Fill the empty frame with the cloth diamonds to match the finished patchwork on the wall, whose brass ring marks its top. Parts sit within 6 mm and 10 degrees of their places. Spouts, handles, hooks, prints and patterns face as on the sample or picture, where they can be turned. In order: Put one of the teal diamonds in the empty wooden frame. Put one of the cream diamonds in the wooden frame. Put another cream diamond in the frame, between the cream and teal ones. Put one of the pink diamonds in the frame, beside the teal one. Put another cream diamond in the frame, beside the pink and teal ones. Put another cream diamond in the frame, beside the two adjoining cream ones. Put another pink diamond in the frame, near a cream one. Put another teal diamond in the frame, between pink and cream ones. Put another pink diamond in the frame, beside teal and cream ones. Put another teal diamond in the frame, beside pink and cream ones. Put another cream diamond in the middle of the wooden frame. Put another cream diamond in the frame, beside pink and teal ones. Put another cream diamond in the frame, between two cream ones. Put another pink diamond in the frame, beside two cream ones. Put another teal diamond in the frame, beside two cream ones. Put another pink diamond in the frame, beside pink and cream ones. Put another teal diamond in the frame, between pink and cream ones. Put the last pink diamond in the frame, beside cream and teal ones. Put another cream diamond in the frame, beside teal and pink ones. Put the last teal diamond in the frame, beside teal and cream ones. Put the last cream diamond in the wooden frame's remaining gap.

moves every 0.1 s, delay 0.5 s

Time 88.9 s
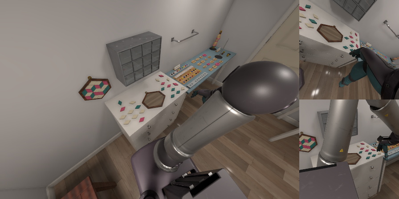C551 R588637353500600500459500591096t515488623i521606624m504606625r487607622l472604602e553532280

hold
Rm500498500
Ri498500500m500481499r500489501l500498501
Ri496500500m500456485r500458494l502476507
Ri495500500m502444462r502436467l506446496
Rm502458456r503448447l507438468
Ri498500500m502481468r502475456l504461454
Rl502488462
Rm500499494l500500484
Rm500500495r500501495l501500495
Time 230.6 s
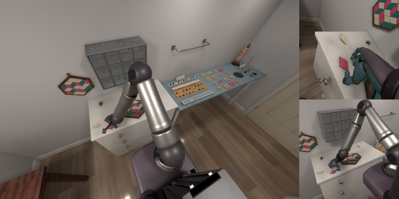C551 R425691333501600500415501552028t516517606i516576608m506543574r491540566l479539559e493563333

hold
hold
hold
R502498501
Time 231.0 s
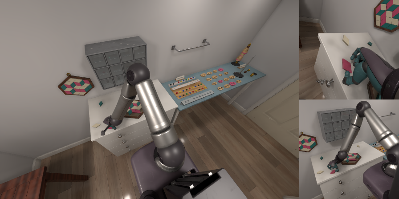C551 R424692331500600500414500551028t516517606i516576608m506543574r491540566l479539559e492564333

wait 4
R500504500
R499509501501501500500t500502500i500498500
R500512501i501497499m500500499
R500510501t500503500i500495500m500500501
R501506500500500500500t501507500m500500501
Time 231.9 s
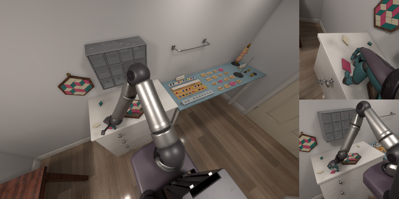C551 R424692332500600500414500551028t516517606i516576608m506543574r491540566l479539559e492564333

R501503500t500503499i500498499m500500499r499500499l500500499
Rt500502500i500496500m500500499r499500500l500499500
Rt501506500i501495500
Rt501503501m500500501r500500501l500500501
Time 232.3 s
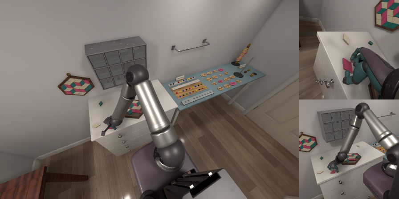C551 R424695332500600500414500552024t516519606i517573607m506543574r491540566l479539559e490567334

Rt500499500i500499500
Rt500500499i500497499m500500499r500500499l500500499
R501499499t500501499m500500497r500500497l501500497
R502493500500501500500t500503499i500496499
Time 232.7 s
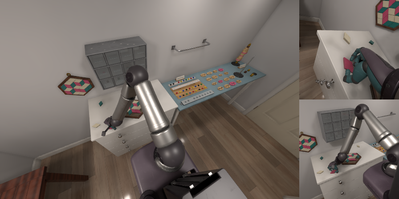C551 R423696332500600500414500552018t517524606i517569608m506543574r490540565l479539559e490568335

R503486501500503500500t500503499m500500497r500500497l501501497e504488493
R505480504500508500500t500503499i501496499m500500497r500500497
R509479507500513500500m500500497l500500498
R513481513500518500500m500500497r500501498l500500498
R517484517500521500500
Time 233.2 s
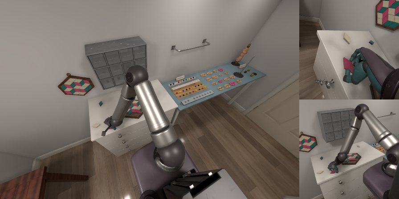C551 R424696332500600500415500552017t517524607i517568608m506543572r490540564l479539557e490567334

R520487520500522500500
R522489522500523500500m500501499r500501499l500501499
R522492523500523500500
R523495522500523500500e504495497
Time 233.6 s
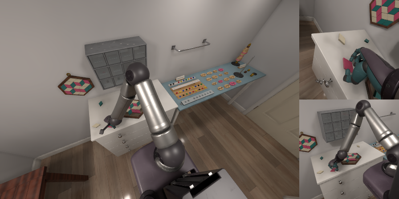C551 R426689335500600500422500563017t517524607i517568608m506544568r490540561l479540555e491560330

R523497522500522500500e503498500
R523498522500522500500e503499501
R522499522500522500500e501500501
R522499522501522499500e500501501
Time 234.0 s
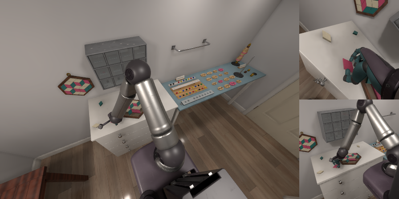C551 R433685342500600500442500582017t517524607i517568608m506544567r490541560l478541554e493556326

R522500523501523499500
R522502522500523500500
R520506520500522500500
R517509517500520500500
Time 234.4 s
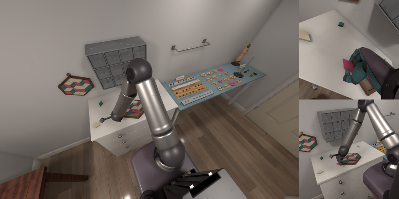C551 R440685350500600499466500594017t517524607i517568608m506544567r490541559l478541554e494555326

R513509512500516500500
R509507508500512500500
R506504504500507500500
hold
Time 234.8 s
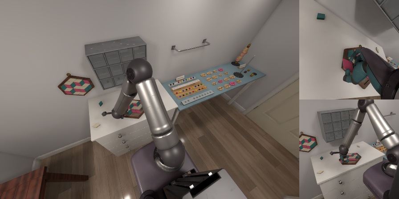C551 R447686358500600500493500600017t517524607i517568608m506544567r490541559l478541554e494556327

hold
hold
R501503499
R501507500500501500500
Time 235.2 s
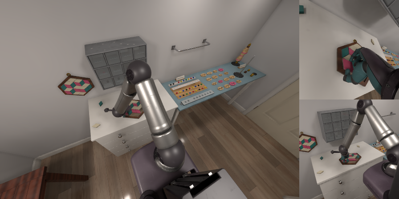C551 R451689362500600499510501600017t517524607i517568608m506544567r490541559l478541554e493559329

R502509501
R503508503
R503505503
R502504502t500502499i500497498
Rt500501500i500499500
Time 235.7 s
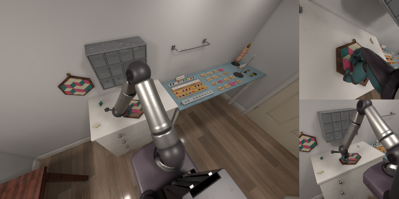C551 R451689362500600500511500599017t517524607i517568608m506544567r490541559l478541554e492560330

R501502500t500499500i500501500
Rt500496500i500503500
Rt499494501i499506500
Rt499496500i499508500m500499503r500500502l500499502
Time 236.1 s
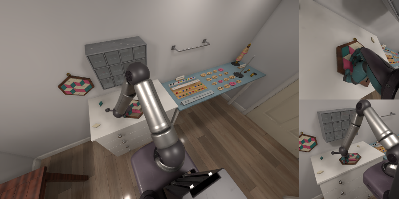C551 R451692363500600500511500599017t517524607i517568608m506544567r490541559l478541554e491562331

Ri499507500m500499505r500498503l500499504
Rt500500499i499505500m500500506r500498504
R502498500t500498499i499505500m500500504l501499504
R501493499500499500500m500500503r500500502
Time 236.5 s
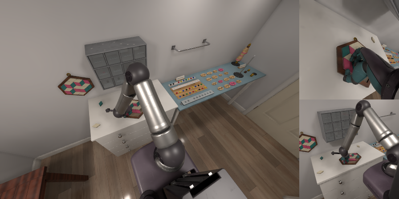C551 R451693363500600500512500599020t517522607i517569608m506544567r490541559l478541554e491563331

R499486498500497500500r500500502
R491481495500492500500i500498500
R482480490500488500500r500501501
R470484485500483500500r500501501
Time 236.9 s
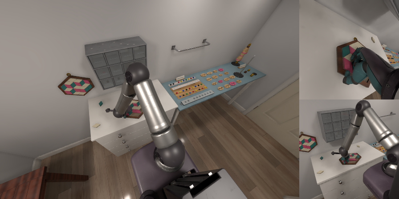C551 R451693363500600500511500599026t516519607i516576607m506544572r490539563l478540557e491563331

R460489480500481500500
R453494477500479500500i500499500
R450497475500479501500
R448498474500479501500
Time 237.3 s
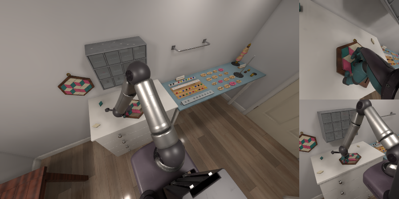C551 R450688362500600500506500600029t516518606i516578607m506543574r490539565l479539559e492559328

R448499474500479501500
R448499475500479500500e482512498
R448501474500479500500
R448505475500479501500
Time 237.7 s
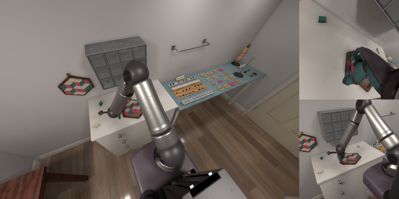C551 R435685355501600500483500599028t516518606i516577607m506543574r490540566l479539559e488558326

R449512474500480501500
R454514477500480501500
R460514480500481501500
R471510486500485501500
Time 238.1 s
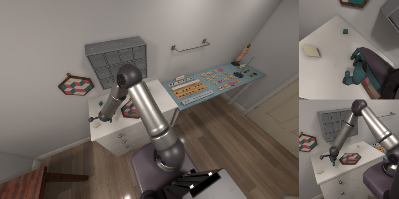C551 R417685347501600500458501591027t516518606i516576607m506543574r490540566l479539559e482562325

R481508490500489501500
R491504494
R497501497500497500500
R500499499
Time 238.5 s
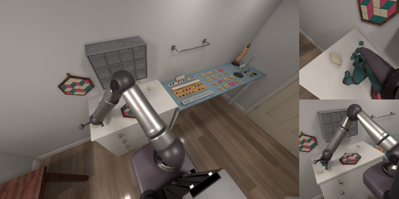C551 R399689338501600500437501578027t516518606i516576607m506544574r490540566l479539559e474569324

hold
hold
R501504501
R500509502500499501500t500502500i500498500
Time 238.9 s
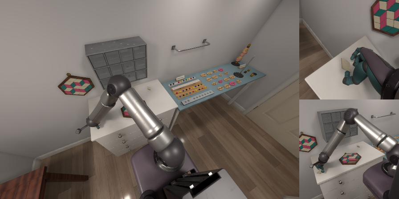C551 R392692335500600500428500569027t516518606i516576607m506544574r490540566l479539559e471572324

R500512502
R500510501t500503500i500496500
R501506500t501507500
Rt500502499i500497499m500500499r500500499l500500499
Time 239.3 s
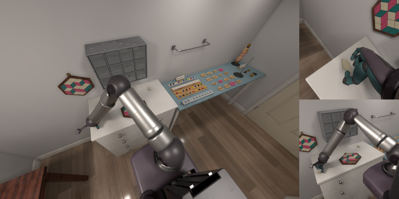C551 R392692335501600500428501569027t516518606i516576607m506544574r490540566l479539559e471573324

Rt501502500i501496500m500500501r500500501l500500501
Rt501506500i501495500l500500501
Rt501505501m500500501r500500501l500500501
R501499500t500501500
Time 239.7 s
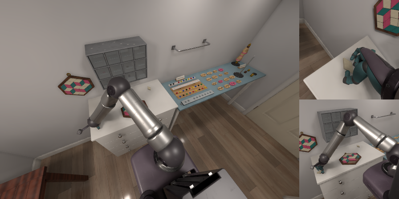C551 R392696336500600500427500568022t516521606i517573607m506544574r490540566l479539559e470576325

Rt500499499i500498499m500500499r500500499l500500499
R501499500t500500499i500497499m500500497r500500497l501500497
R502493500t500502499i500496499
R504486500t500503499m500500497r500500497
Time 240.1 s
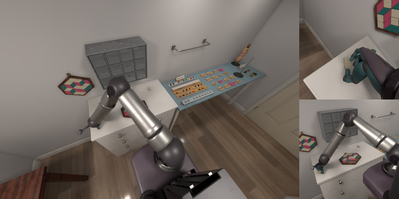C551 R392696336500600500427500568017t517525607i517569608m506543575r490540567l479539560e470576325

R512480503500499500500m500500497r500500497l500500497
R523479507m500500497
R536481511500498500500m500500497r500500497e528478508
R546484514500498500500m500500497r500501498l500501499e535478511
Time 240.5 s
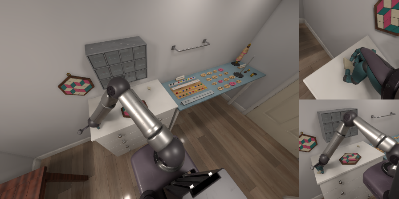C551 R392696336500600500427500568017t517524606i517568607m506544572r490540564l479539558e470576325

R553487517500497500500e540479513
R557489518500497500500e543480513
R559492519500497500500r499501499l500501499e545484515
R559495518e548488516
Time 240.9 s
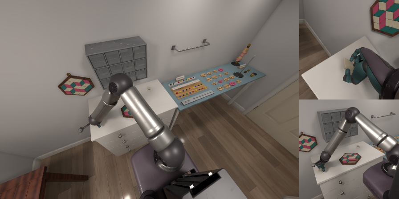C551 R398689338500600500426500568017t517524606i517569608m506544569r490540561l479539555e476569325

R559498518500498500500e550493517
R559499518500497500500e552495516
R559499519e554497514
R559499519500497500500e556498511
